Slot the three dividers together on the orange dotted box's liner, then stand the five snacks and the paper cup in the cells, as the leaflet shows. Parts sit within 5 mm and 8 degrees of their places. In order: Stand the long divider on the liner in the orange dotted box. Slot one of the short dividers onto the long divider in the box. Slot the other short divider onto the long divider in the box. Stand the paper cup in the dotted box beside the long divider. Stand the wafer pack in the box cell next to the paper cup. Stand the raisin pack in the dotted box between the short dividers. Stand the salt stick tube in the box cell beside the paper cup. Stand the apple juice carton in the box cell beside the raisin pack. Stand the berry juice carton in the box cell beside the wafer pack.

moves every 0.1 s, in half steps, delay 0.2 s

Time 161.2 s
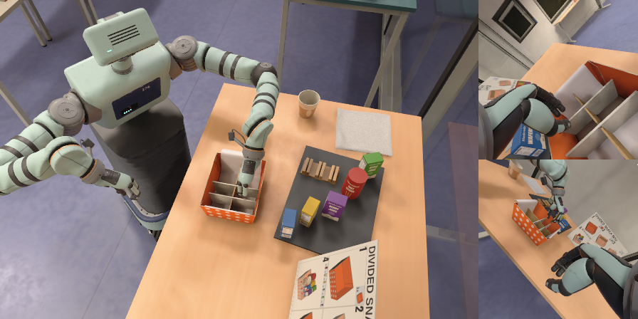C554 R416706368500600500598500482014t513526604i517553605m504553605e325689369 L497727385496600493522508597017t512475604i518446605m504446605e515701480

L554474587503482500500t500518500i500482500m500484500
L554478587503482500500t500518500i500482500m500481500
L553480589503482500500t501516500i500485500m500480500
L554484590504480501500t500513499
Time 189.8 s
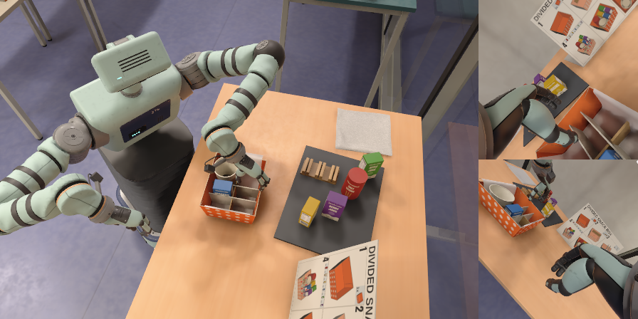C554 R428706342500600500598500481014t513526604i517553605m504553605e336689344 L504720382499600500406499535055t513495605i518427605m503428605e515661456

L603498470498514499500t500501500i500499500
L602500472498514499500i500497500m500499500
L597500474497514497500
L589500474497514497500
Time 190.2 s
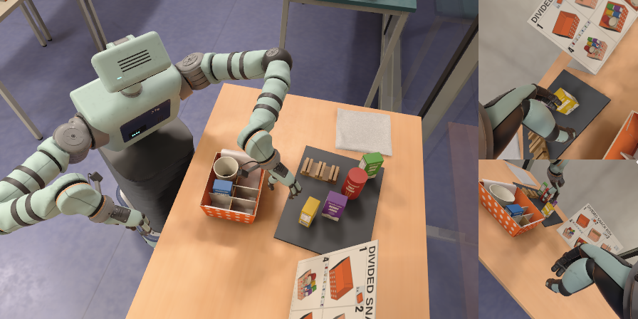C554 R427706342500600500598500481014t513526604i517553605m504553605e336689344 L526720375499600501410499544049t513491605i518429606m503429605e522670459

L570498481497510497500
L546498487498506499500
L522498493498504499500
hold
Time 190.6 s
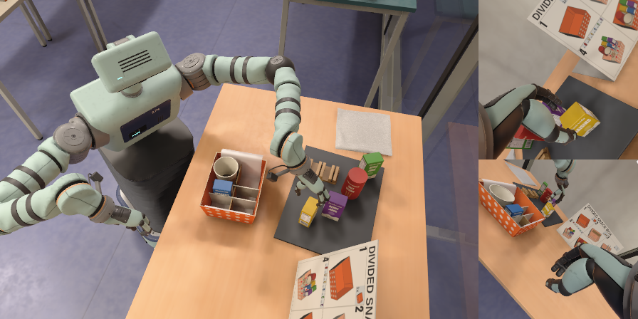C554 R428706342500600500598500481014t513526604i517553605m504553605e336689344 L544721371500600501414499552051t513492605i518429606m503429605e524677459

hold
hold
hold
hold
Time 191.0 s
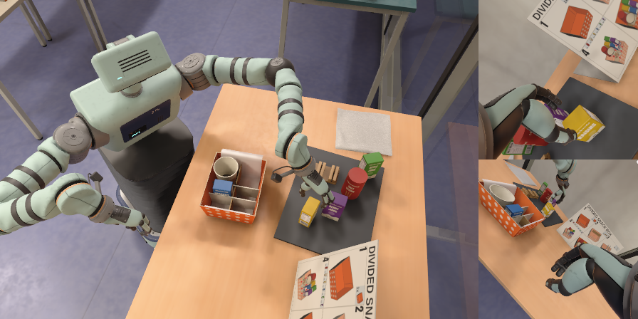C554 R427706342500600500598500481014t513526604i517553605m504553605e336689344 L546721370500600500415500553051t513492605i518429606m503429605e524678458

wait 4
L497508500
L497522500499502502500
L499530502
L500532503
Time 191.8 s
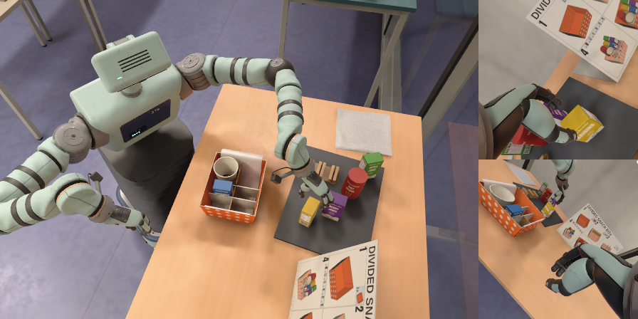C554 R427706342500600500598500481014t513526604i517553605m504553605e336689344 L545722369500600500415500553051t513492605i518429606m503429605e525679458

L500530503
L497524503
L497510503
hold
